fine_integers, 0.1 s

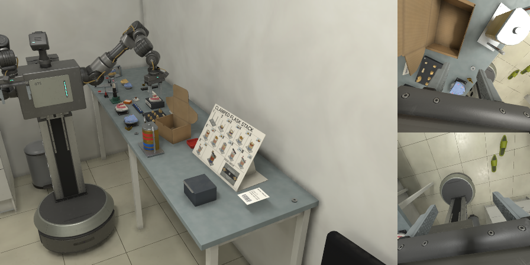R 342 -182 350, 0 0 -100, 0 -100 0, 110. L 415 525 271, 0 0 -100, 28 -96 0, 55. Base. Camera 2267 -134 1039, -79 40 -46, 45 89 -1
34185,-18185,34955,-31386,6,-2,11000,41510,52456,27076,31070,4480,49,5484,0,0,0

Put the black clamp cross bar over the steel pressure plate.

34194,-18135,34985,-31395,8,-20,11000,36904,55939,28157,30869,5975,-64,5484,6,0,-1
